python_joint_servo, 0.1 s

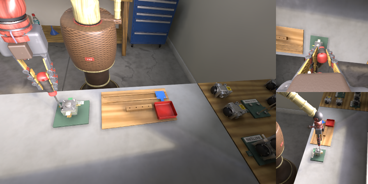R joints 4 17 24 87 -2 51 -18, 636 -52 253, 2 -2 -100, 25 -97 3, 31. Torso joints 263. Camera 952 172 601, -61 17 -77, 12 98 13
arm.servo_j([0.077, 0.296, 0.415, 1.510, -0.027, 0.893, -0.313])
arm.gripper.move(0.031)
torso.move(0.263)

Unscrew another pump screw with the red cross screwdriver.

arm.servo_j([0.085, 0.288, 0.421, 1.522, -0.008, 0.876, -0.891])
arm.gripper.move(0.022)
